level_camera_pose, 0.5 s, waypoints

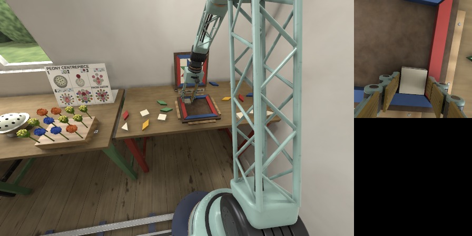R 86 603 749, -12 99 -1, -98 -12 -13, 60. Base. Camera 652, 0 75 67, 100 0 0
R522651437488599499402488487060 B500500500

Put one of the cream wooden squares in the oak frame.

R520651437489599498401489488060
